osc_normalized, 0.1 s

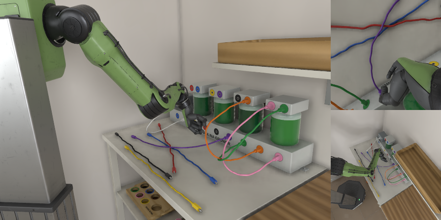R 408 -537 96, -32 -86 -40, 41 26 -87, 13, tips 17 27 107, 17 67 107, 6 43 74, -10 40 66. Base. Camera -668 -520 508, 95 14 -28, 13 -99 -6

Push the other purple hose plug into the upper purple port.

[-0.023, 0.137, -0.027, 0.039, -0.052, -0.068, 0.71, 0.000, 0.000, 0.000, 0.000, 0.000, 0.000, 0.000, 0.000, 0.000, 0.000, 0.000, 0.000, 0.000, 0.000, 0.000]
